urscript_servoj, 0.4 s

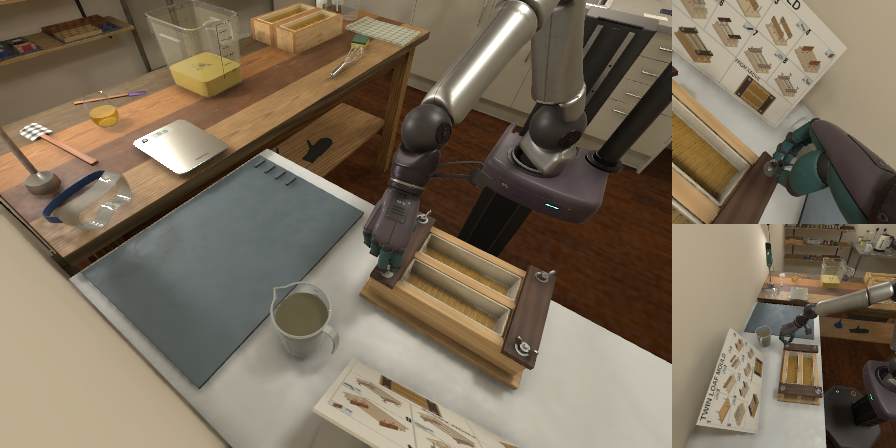R joints 47 32 33 92 6 29 -39, 601 -140 136, -1 0 -100, 98 21 -1, 7, tips 15 35 124, 25 56 125, 6 58 125, -10 42 56, -22 42 51. Torso joints 662. Base. Camera 946 -46 625, -55 -35 -76, -59 81 5
servoj([0.8190, 0.5655, 0.5846, 1.6115, 0.1060, 0.5006, -0.6808])
rq_move(238)
set_thumb([0.015, 0.035, 0.124])
set_index([0.025, 0.056, 0.125])
set_middle([0.006, 0.058, 0.125])
set_ring([-0.010, 0.042, 0.056])
set_little([-0.022, 0.042, 0.051])
set_torso([0.662])
set_base([0.000, 0.000, 0.0000])

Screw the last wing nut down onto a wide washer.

servoj([0.8213, 0.5689, 0.5870, 1.6245, 0.1057, 0.4778, -0.6873])
rq_move(255)
set_thumb([0.016, 0.048, 0.120])
set_index([0.022, 0.049, 0.123])
set_middle([0.005, 0.051, 0.122])
set_ring([-0.010, 0.042, 0.057])
set_base([0.000, 0.000, 0.0002])
